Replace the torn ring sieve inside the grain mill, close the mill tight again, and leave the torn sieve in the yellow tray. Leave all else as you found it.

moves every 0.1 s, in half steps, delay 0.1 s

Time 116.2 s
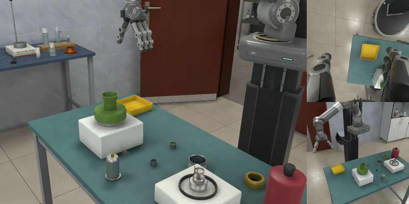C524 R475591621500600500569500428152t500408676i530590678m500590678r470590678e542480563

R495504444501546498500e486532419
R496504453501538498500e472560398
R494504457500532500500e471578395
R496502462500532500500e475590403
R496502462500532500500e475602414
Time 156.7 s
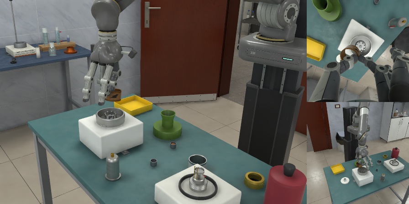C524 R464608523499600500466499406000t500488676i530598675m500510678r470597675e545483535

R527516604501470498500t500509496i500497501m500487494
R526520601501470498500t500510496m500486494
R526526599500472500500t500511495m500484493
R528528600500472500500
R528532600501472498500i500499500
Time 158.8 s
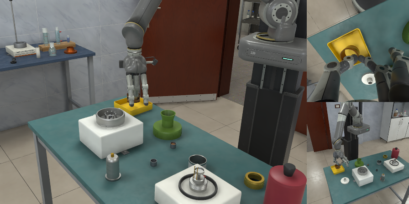C524 R480637584500600500526500403000t500488675i530596676m500510678r470596676e536487574

R494524504i500501499r500501499e487520495
R495532502e484524496
R497534501502498501500
R501528503
R502518501
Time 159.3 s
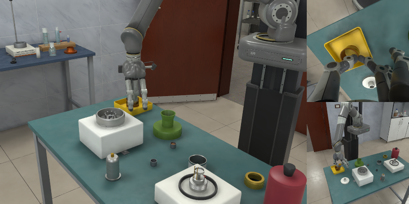C524 R479644584500600500526500403000t500488675i530597675m500510678r470597675e532492574

R500512500
R500510500t500504498m500495498
Rt500501500m500498500
Rt500499500m500501500
Rt500497500m500502500
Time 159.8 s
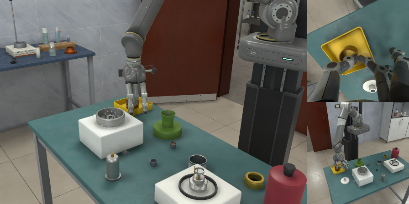C524 R479647584500600500526500403000t500488675i530598675m500511678r470597675e531495574

Rt500496500m500503500
Rt500495500m500504500
Rt500493500i500513493m500506500r500513493
Ri500517490r500520488
Ri500516490r500519488
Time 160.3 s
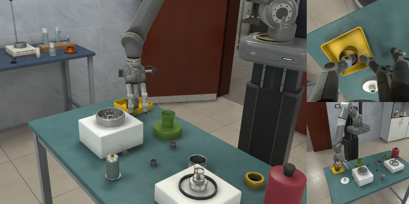C524 R479648584500600500526500403011t500482675i530604672m500516678r470604672e531495574

Ri500514490m500502500r500515489
Ri500511492r500509493
Ri500508493r500506495
Ri500504496
Ri500502498r500502498
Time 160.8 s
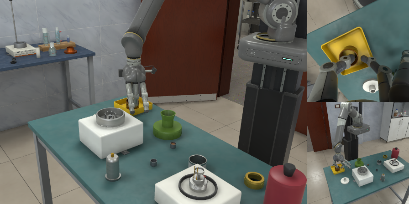C524 R479648584500600500526500403016t500479675i530623659m500519678r470623658e531495574

hold
R500498500
R500488500
R501474498
R505458493500498500500
R511448485500494500500m500499500
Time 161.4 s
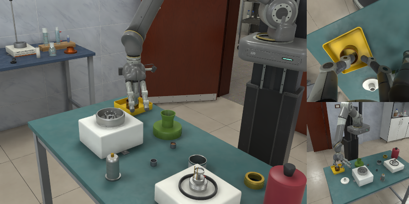C524 R479645584500600500526500403016t500479675i530625657m500519678r470624657e532493574

R524448462498486499500t500503499i500498502m500495498r500498502
R538452440500476500500t500499500i500501500m500499500r500501500
R546458424500470500500t500502500i500499501m500496499r500499501
R552464415501466498500t500505499i500494505m500493498r500493505
R553470413501466498500t500500501i500500499m500501501r500501500
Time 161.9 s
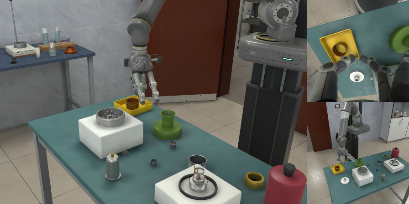C524 R487631572499600500542500409013t500480675i530625657m500516677r470625657e542480568

R553474412501466498500i500505496
R556478411501466498500i500503497r500504497
R556480411498464499500i500505496r500502499e533474457
R555484412498464499500e532478459
R556488411501466498500m500501500e528482462
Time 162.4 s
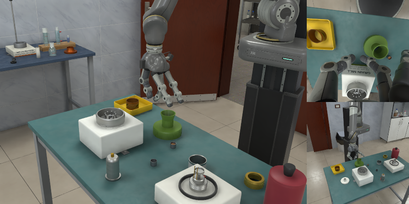C524 R502624547499600500570500429013t500481676i530622659m500517678r470625657e552470557

R554490410501466498500i500501499e528486464
R555492408500464500500e526488463
R554494410500464500500e524492462
R556496411498464499500e523494460
R556500411498464499500e519500458
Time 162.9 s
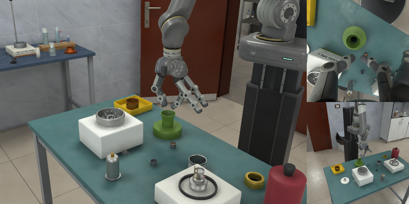C524 R519621520499600500592501460014t500481676i530624657m500517678r470625657e561466543

R557504409501466498500
R556510411501466498500
R554514410500464500500
R553520412498464499500
R551528417498468499500
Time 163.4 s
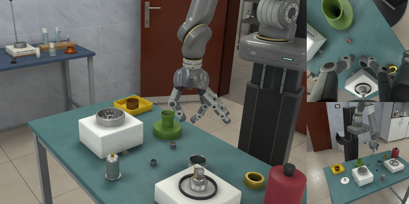C524 R533623497500600500600500490014t500481676i530624657m500517678r470625657e565468532

R545538428500472500500
R538544440500476500500
R526546459498484499500
R516544476497490501500
R506534490
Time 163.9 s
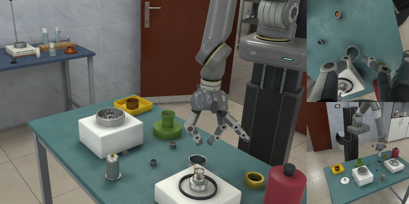C524 R544634479500600501599500515014t500481676i530624657m500517678r470625657e564476518

R502522496
R500510500
hold
hold
hold
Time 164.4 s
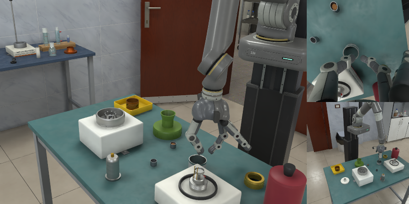C524 R545639477499600500599501517014t500481676i530624657m500517678r470625657e563480514

hold
R502512501
R504522500
R504528500
R500528500
R500522500
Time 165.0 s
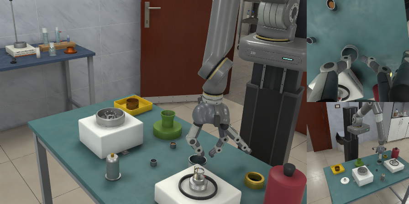C524 R545644477499600500599501517014t500481676i530624657m500517678r470625657e562483512

R500516500
R500512500
R500508500
R500504500
hold
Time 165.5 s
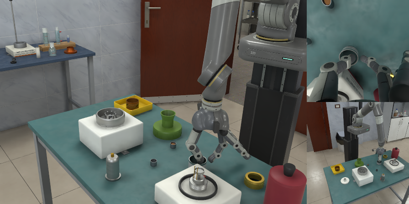C524 R545648477499600500599501517014t500481676i530624657m500517678r470625657e561486509

hold
Rt500505500m500495500
Rm500494500
Rt500506500
Rt500506500m500494500
Rt500506500m500494500
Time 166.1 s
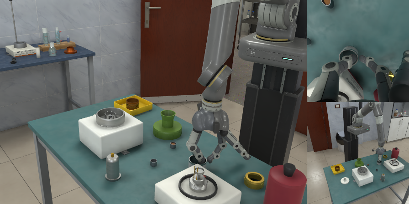C524 R545648477499600500599501517004t500485676i530624657m500512678r470625657e561487509

Rt500501499m500498499
Rt500505497i500497502m500492496r500498502
Rt500509496i500493506m500486493r500494505
Rt500511495i500493506m500483492r500492507
Ri500492506r500492506
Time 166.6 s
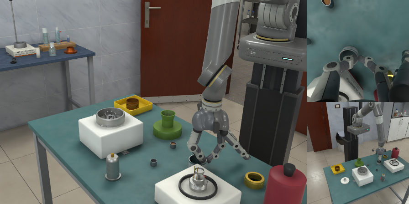C524 R545648477499600500599501517000t500488676i530622659m500509678r470623659e561487509

Rt500511495i500492506m500483492r500492506
Ri500492506r500492506
Ri500492505r500492505
R500498500i500492505r500492505
R500486500i500492505r500493504
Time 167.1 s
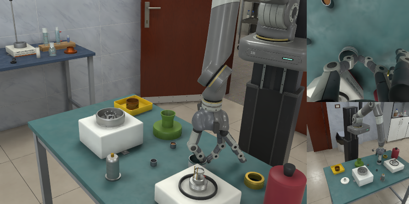C524 R545648477499600500599501517000t500489675i530608669m500509678r470609669e561487509

R499472502i500492505r500492504
R497452503500502500500i500493504r500493504
R490434503500504500500r500493503
R477422510501512498500r500494503e516450550
R461416516501520498500
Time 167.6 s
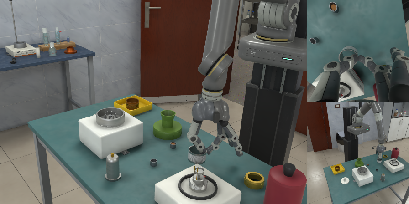C524 R544638478499600499599501515000t500489675i530599675m500509678r470599674e563479515

R444420520500528500500
R429428525500536500500i500498500
R419442530501542498500
R414454532501544498500i500498501r500499500
R409466532500546500500
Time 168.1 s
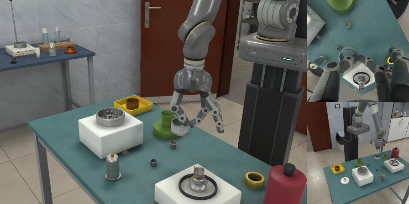C524 R528617484500600499599500486000t500489675i530596675m500509678r470595676e565469530

R406474535500548500500
R405480537500550500500
R403486536502550501500
R403492536502550501500
R403496536500548500500
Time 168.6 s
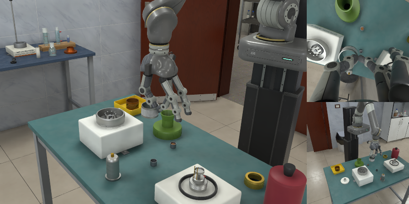C524 R499610494500600500579500439000t500489675i530596676m500509678r470594676e557473534

R403502536499548502500
R406506535499548502500
R416510531500544500500e463540489
R426514528500538500500
R439516523501530503500
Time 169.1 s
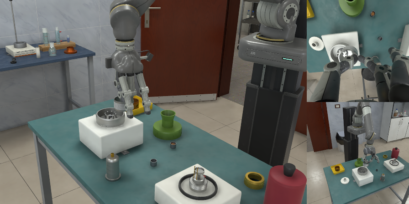C524 R476611503501600500548499412000t500489675i530596676m500509678r470594676e548481533

R454518518501524503500
R472516510499514502500
R485512505499506502500
R495506502
hold
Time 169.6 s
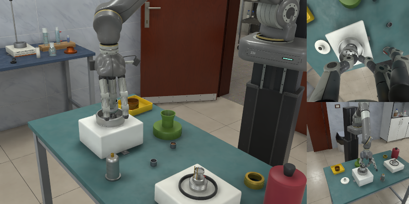C524 R465616507500600500530500404000t500489675i530596676m500509678r470594676e541489533

hold
hold
R500500500
R500500500500502500500
hold
hold
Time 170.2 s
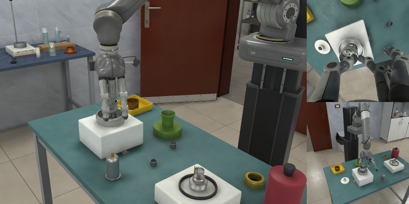C524 R465616507500600500529500404000t500489675i530596676m500509678r470594676e541489533

R500510500
R500522500
R498526499
R500524500
R500520500
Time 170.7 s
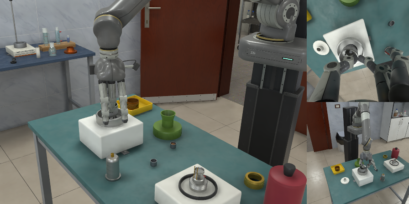C524 R465620507500600500529500404000t500489675i530596676m500509678r470594676e540492532

R500516500
R500512500
R499510502t500508497i500499500m500487495
Rt500503499i500499500m500496498
Rt500499500i500501500m500501500
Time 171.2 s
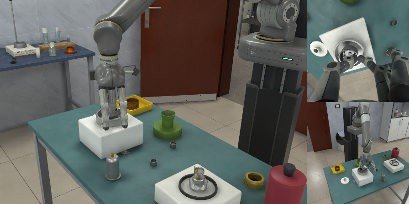C524 R465624507500600500529500404000t500489675i530595676m500509678r470594676e539494532

Rt500498500i500501500m500502500
Rt500496500m500502500
Rt500495500m500503499
Rt500493500i500514492m500505499r500514493
Ri500521487m500504500r500520489
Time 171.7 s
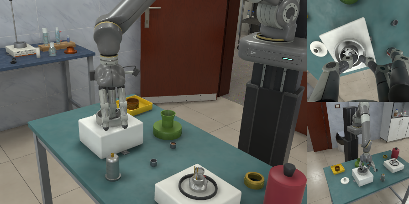C524 R464624507500600500529500404004t500486675i530596676m500512678r470594676e539494532

Ri500520487r500522486
Rt500499501i500514489m500502501r500516489
Ri500510492r500512491
Ri500507494m500502501r500507494
Rm500503501
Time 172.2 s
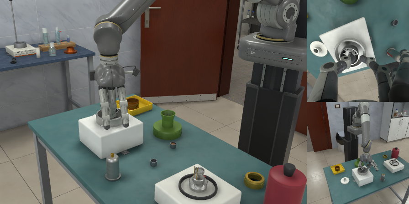C524 R464624508500600500529500404012t500481676i530621659m500516678r470622659e539494532

Ri500502498r500502498
hold
R501498498m500503501
R501488498
R500476500m500503501
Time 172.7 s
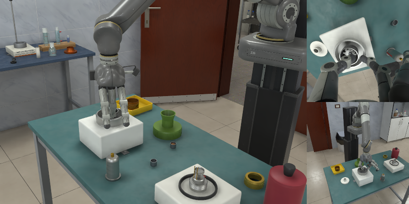C524 R465624507500600500529500404013t500481676i530624657m500517678r470625657e539494532

R496462509500506500500m500501500
R491456522500514500500t500496500m500503500
R482456544500528500500t500488499m500511499
R472462564500542500500t500487500m500512500
R464470578500550500500m500509500
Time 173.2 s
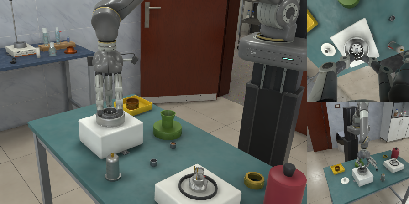C524 R462613514499600500513500401026t500475676i530624657m500524678r470625657e541489534

R462482584501554498500m500504500
R461494586501556498500
R462506584500556500500
R463520586500556500500
R464538583500554500500
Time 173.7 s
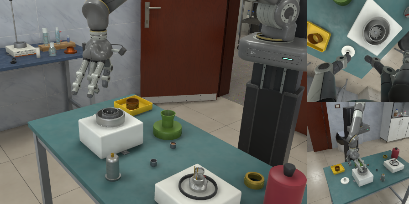C524 R450612540500600500456500410039t500468676i530624657m500530678r470625657e535493542

R466560573499546502500
R472576558499538502500
R482580540500526500500
R489578526502516501500
R495568513501508503500
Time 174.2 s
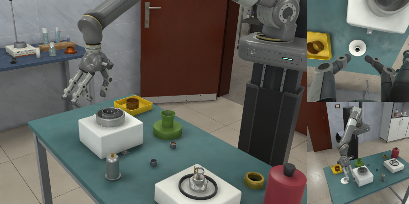C524 R443629554501600500430501429040t500468676i530624657m500530678r470625657e527506547

R498554506e489534495
R499536502499500502500
R501524498
R501510498
hold
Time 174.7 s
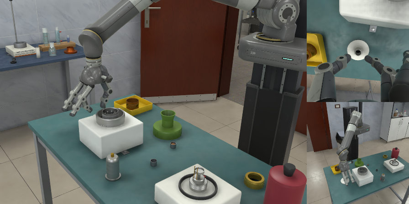C524 R443641555500600500428500431040t500468676i530624657m500530678r470625657e524515547

hold
R500500500
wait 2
R496510498
R494522500
R496530500
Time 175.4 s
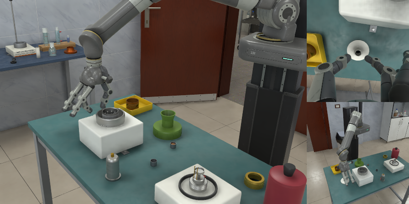C524 R443642555500600500428500431040t500468676i530624657m500530678r470625657e523516547

R498528499
R500522500
R500516500
R500512500
R500508500
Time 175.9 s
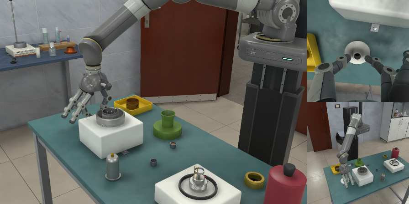C524 R442648555500600500428500431040t500468676i530624657m500530678r470625657e522522548

hold
hold
Rt500505500m500496500
Rt500512500m500488500
Rt500504499i500499501m500496499r500499501
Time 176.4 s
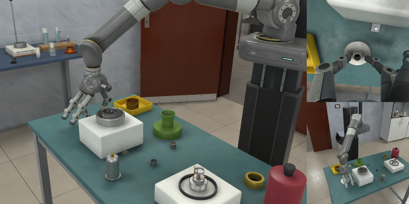C524 R442649555500600500428500431036t500469676i530624657m500529678r470625657e522522548

Rt500503500i500501500m500498500r500500501
Rt500503499i500500501m500496499
Rt500507498i500496504m500489497r500496504
Rt500511497i500493506m500484495r500493506
Ri500490508r500490508
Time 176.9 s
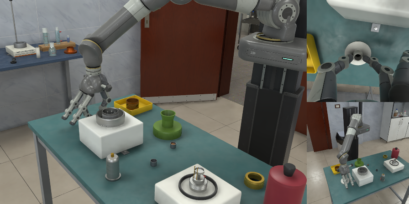C524 R442649555500600500428500431025t500475676i530621660m500523678r470621660e522522548

Ri500490507m500485495
Rt500510497i500493505r500492506
Rr500492505
Ri500501499r500492505
Rr500492505
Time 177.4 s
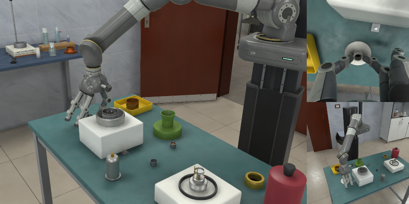C524 R442650555500600500428500430025t500475676i530606672m500523678r470610669e522522548

Ri500503498r500492505
R500486500r500492504
R503470499
R503446497
R504428495500496500500i500503498r500496502
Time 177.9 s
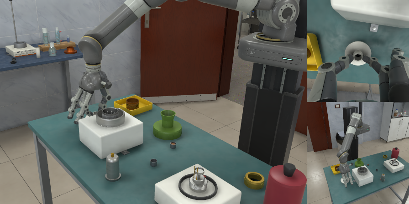C524 R442645555500600500428500430025t500475676i530605672m500523678r470599675e522520547

R505410487500490500500
R512402477501484498500
R520402463501476498500
R527410449501466498500
R534424434501456498500
